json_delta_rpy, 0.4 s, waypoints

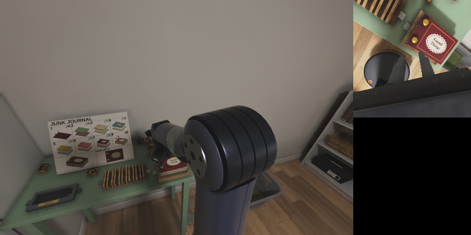R 475 -1 169, 25 -3 -97, 67 -72 20, 30. Base. Camera 23 119 696, 78 -33 -53, -39 -92 0

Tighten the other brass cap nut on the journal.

{"arm": {"position": {"x": -21.5, "y": 3.7, "z": 32.7}, "rotation": {"roll": -3.8, "pitch": -6.4, "yaw": 15.2}}, "base": {"forward": 0.0, "left": -0.1, "turn_left": 0.0}}
